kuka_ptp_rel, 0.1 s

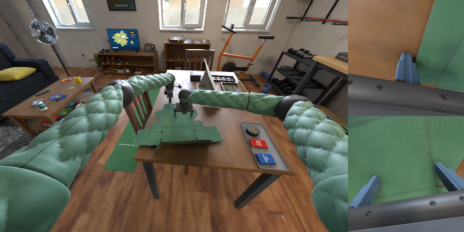R joints 79 30 -95 90 -113 73 -118, 877 -72 17, 24 1 -97, 4 -100 0, 110. L joints 85 2 -114 32 108 -73 -60, 1064 29 13, 0 0 -100, -100 -3 0, 0. Torso joints 620. Base. Head 0 40. Camera 153 -3 638, 76 0 -65, 0 -100 0

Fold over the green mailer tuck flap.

R: PTP_REL {A1 -0.07, A2 0.01, A3 0.01, A4 -0.12, A5 0.15, A6 -0.24, A7 -0.62}
R: GRIP(110.0)
L: PTP_REL {A1 0.29, A2 0.77, A3 -0.06, A4 1.84, A5 -0.30, A6 0.35, A7 1.00}
